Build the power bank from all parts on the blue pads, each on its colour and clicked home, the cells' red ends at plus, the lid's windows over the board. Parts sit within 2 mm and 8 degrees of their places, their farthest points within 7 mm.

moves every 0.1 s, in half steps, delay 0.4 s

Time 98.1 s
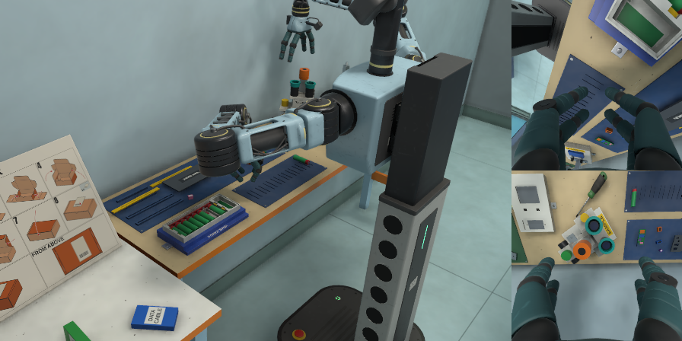C531 R541646704500600500434500425112t519434631i519566631m481566631r481434631e615608690 L505705598517597519409508540022t518519631i519481631m481481631r481519631e480640511

L590498606502610523500e513494682
L590498606501610522500e532492673
L588498607499612520500e549486666
Re497502500 L588500607497612517500
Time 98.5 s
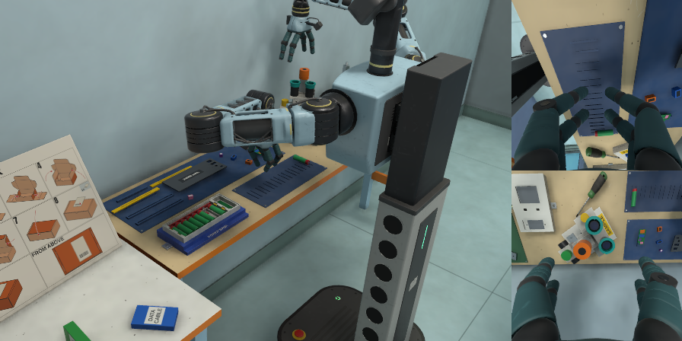C531 R541646704500600500434500425112t519434631i519566631m481566631r481434631e615608690 L520705616511599512452495587022t518519631i519481631m481481631r481519631e474641541

L587506605496610515500
L584514602494606512500
L569534581494588509500
L549550559496564505500
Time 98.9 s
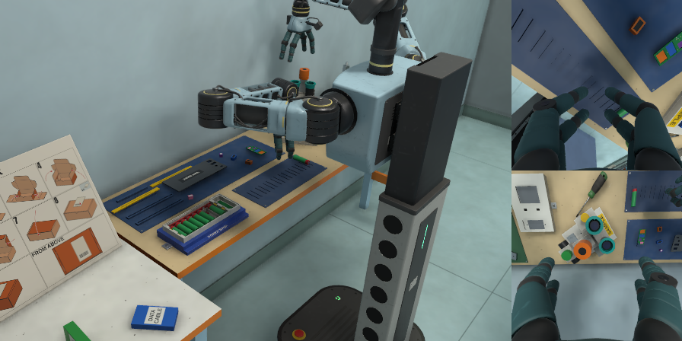C531 R541646704500600500434500425112t519434631i519566631m481566631r481434631e615609690 L535705634504600505516495599022t518519631i519481631m481481631r481519631e482639570

L526546533500536503500
L510532515
hold
hold
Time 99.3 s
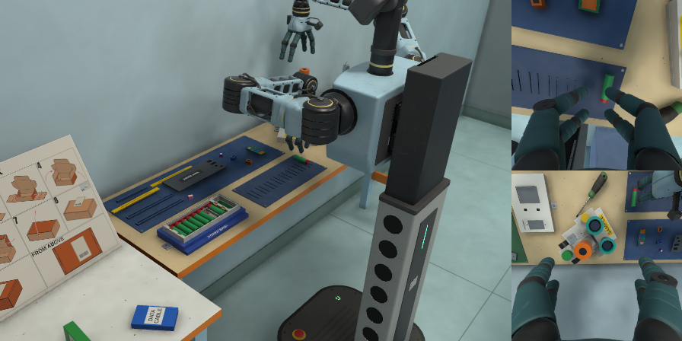C531 R542646705500600500434500425112t519434631i519566631m481566631r481434631e615608690 L546711648500600499561501579022t518519631i519481631m481481631r481519631e496640589

L500500497502500499500
L500500497
hold
hold
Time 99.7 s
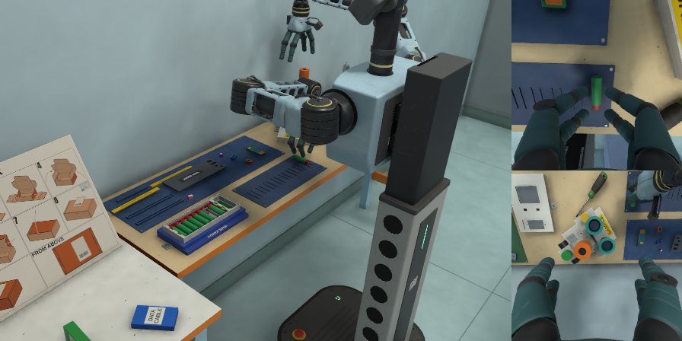C531 R541646704500600500434500425112t519434631i519566631m481566631r481434631e615608690 L547714649500600500564500577022t518519631i519481631m481481631r481519631e499642592

hold
hold
R500498497 L497500495
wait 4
L502518496
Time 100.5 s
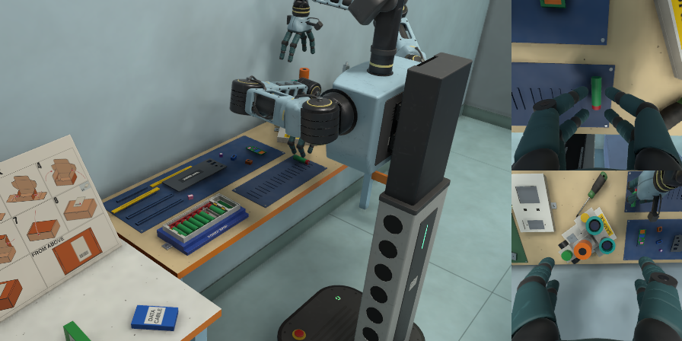C531 R542646705500600500434500425112t519434631i519566631m481566631r481434631e615608690 L547714649500600500564500577022t518519631i519481631m481481631r481519631e498643591

L502534496
L502542496
L500536497
L500522497
hold
